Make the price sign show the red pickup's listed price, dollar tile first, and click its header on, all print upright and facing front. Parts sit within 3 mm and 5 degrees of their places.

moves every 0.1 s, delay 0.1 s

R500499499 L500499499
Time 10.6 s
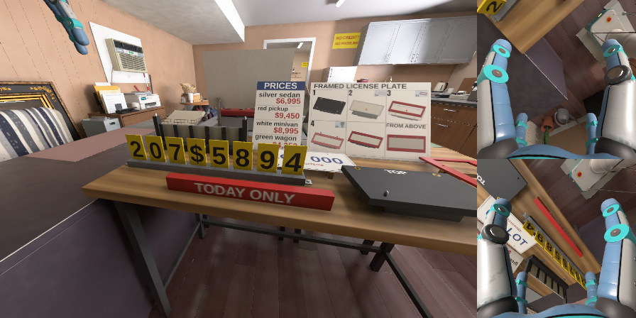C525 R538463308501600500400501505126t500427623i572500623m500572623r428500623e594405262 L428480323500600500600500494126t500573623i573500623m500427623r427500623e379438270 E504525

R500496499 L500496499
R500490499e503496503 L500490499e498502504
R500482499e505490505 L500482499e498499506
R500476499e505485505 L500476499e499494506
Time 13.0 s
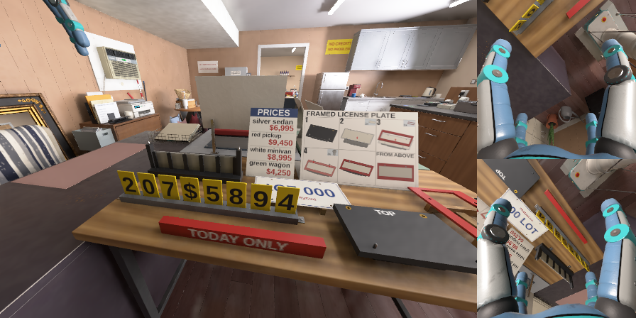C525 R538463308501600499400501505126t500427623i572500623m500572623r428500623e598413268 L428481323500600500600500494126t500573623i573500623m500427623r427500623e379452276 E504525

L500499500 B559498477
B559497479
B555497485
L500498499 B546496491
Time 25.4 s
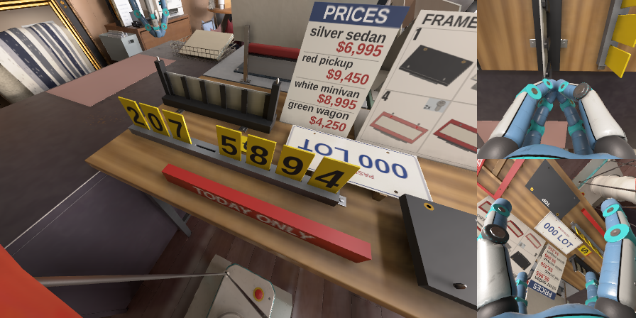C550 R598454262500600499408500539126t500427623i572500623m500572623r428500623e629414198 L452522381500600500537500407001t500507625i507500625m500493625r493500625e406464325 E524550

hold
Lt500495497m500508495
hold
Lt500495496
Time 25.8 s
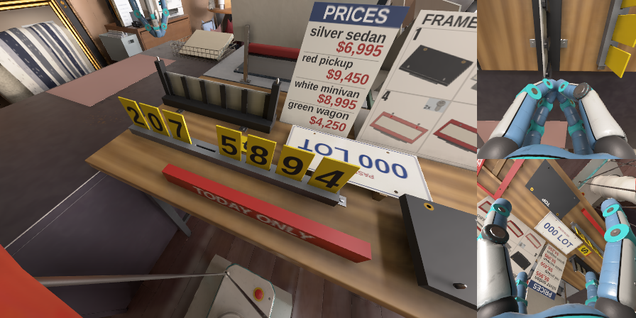C550 R598454262500600499408500539126t500427623i572500623m500572623r428500623e629414198 L452522381500600500537500407001t500507624i507500625m500493625r493500625e406464325 E524550

Lr508500495
L505499494t500500499i498500498m500503498r502500498
L514501485t500521503i520500503m500481503r480500503
L522503477t500540502i544500501m500457501r456500501
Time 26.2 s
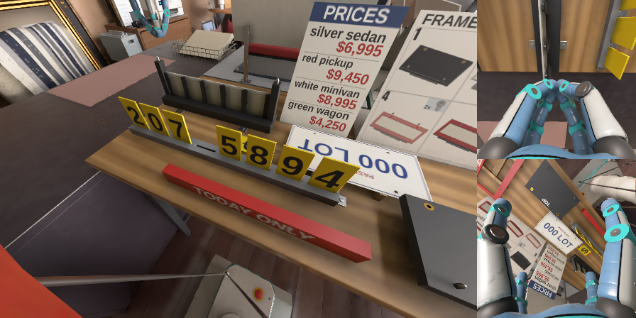C550 R598454262500600499408500539126t500427623i572500623m500572623r428500623e629414198 L455522378500600500537500407007t500511624i509500625m500490625r491500625e406464325 E524550

L527503473t500546499i550500499m500452499r451500499
L529503471t500534496m500462496
L530504471m500480496
L530504470t500506498i508500497
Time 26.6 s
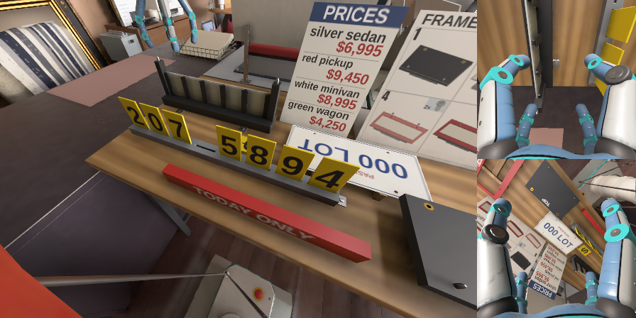C550 R598454262500600499408500539126t500427623i572500623m500572623r428500623e629414198 L468525366500600500537500407098t500556623i555500625m500445624r445500625e408466326 E524550

L529504471m500497499
L530504470r499500499
L530504470t500499500i500500499r500500499
L530504471
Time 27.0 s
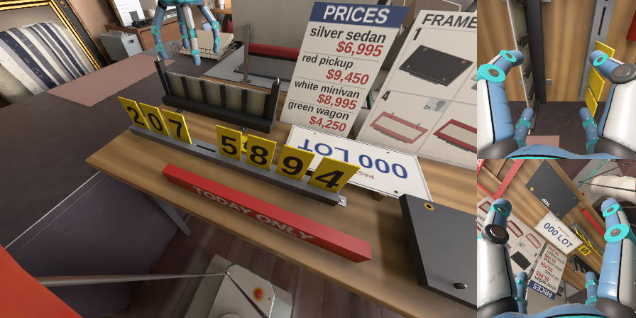C550 R598454262500600499408500539126t500427623i572500623m500572623r428500623e629414198 L481527353500600500537500407102t500558623i558500623m500442623r443500623e413468328 E524550

L530505473
L531508474i500500501m500501500
L532510476
L533511477
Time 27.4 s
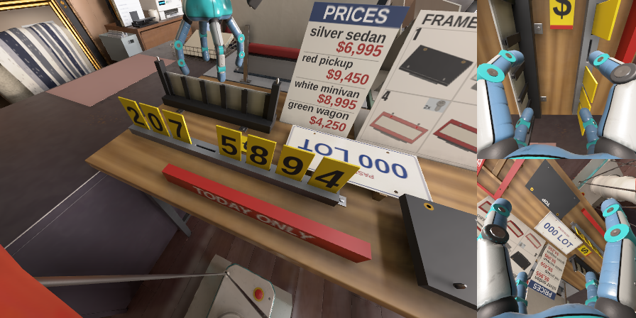C550 R598454262500600499408500539126t500427623i572500623m500572623r428500623e629414198 L494531342500600500537500407101t500557623i558500623m500443623r443500623e423472330 E524550

L533512480
L531515482
L528518485
L524523487
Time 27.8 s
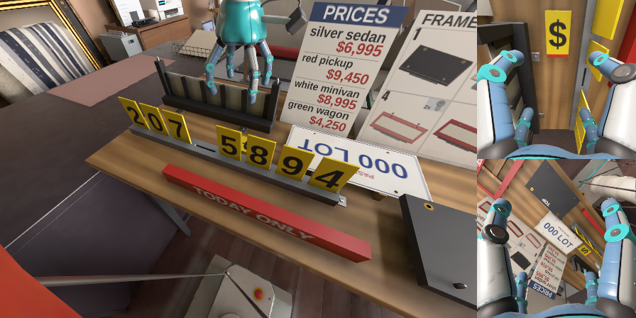C550 R598454262500600499408500539126t500427623i572500623m500572623r428500623e629414198 L508538335500600500537500407101t500557623i557500624m500443623r443500623e436478330 E524550

L518528489
L512531492
L506532496
L502531498
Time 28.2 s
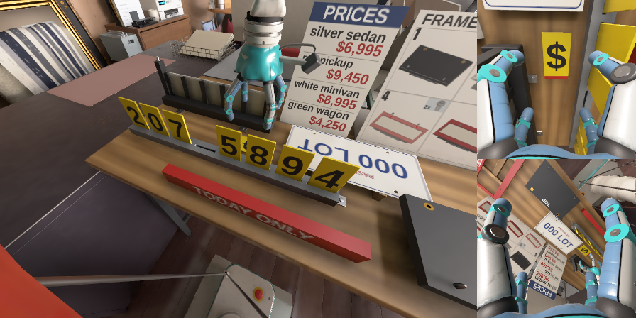C550 R598454262500600499408500539126t500427623i572500623m500572623r428500623e629414198 L514551331500600499537500407101t500557623i557500624m500443623r443500623e443485328 E524550

L500529499
L500526499
L500524500
L499518499
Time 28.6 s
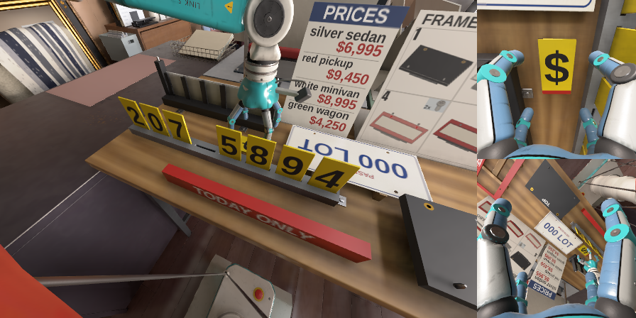C550 R598454262500600499408500539126t500427623i572500623m500572623r428500623e629414198 L515564331500600499537499407101t500557623i557500624m500443623r443500623e445491326 E524550

hold
hold
hold
L501506499
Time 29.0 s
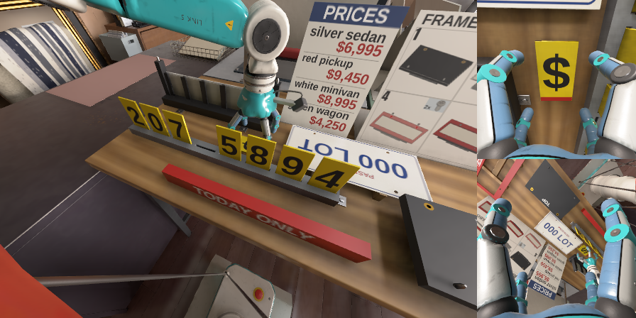C550 R598454262500600499408500539126t500427623i572500623m500572623r428500623e629414198 L514566331500600500537500407101t500557623i557500624m500443623r443500623e445493325 E524550

L501512499
L500514499
L500511500
L500509499
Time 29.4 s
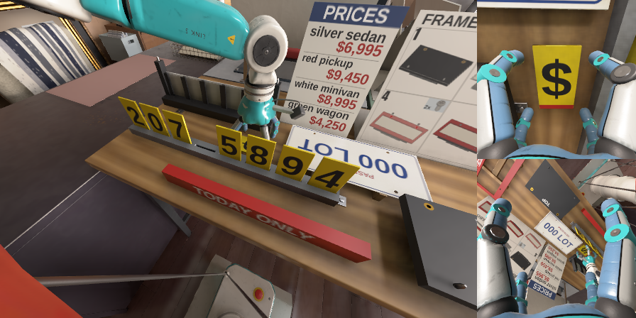C550 R598454262500600499408500539126t500427623i572500623m500572623r428500623e629414198 L515572331500600499537499407101t500557623i557500624m500443623r443500623e446495324 E524550

L500508499
L499505499
hold
L499499500
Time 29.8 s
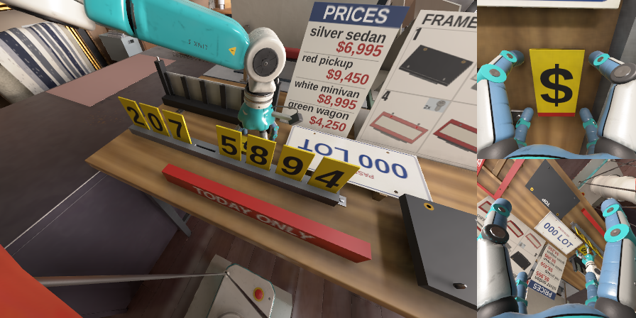C550 R598454262500600499408500539126t500427623i572500623m500572623r428500623e629414198 L515574331500600500537500407101t500557623i557500624m500443623r443500623e447497323 E524550

Lt500496500i497500499m500504499r505500500
Lt500495500m500504499
Li496500500m500505500r505500500
Li495500500m500504500r504500500
Lt500498500r503500500
hold
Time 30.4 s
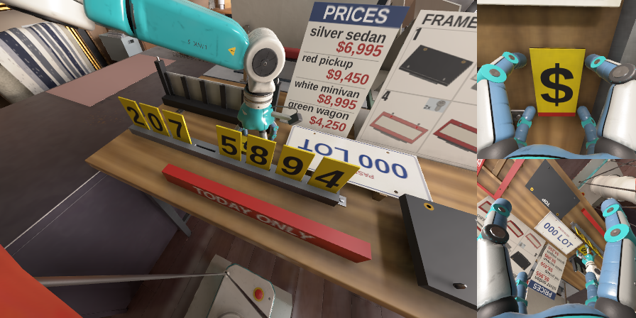C550 R598454262500600499408500539126t500427623i572500623m500572623r428500623e629414198 L515574331500600500537500407089t500552623i551500623m500449623r449500623e447497323 E524550

Lt500500501i497500500m500504500r504500500
Lt500497500i492500500m500509500r509500500
Lt500497500i493500500r508500500
Lt500495500i492500500m500508500r508500500
L499499500t500495500i493500500m500507500r508500500
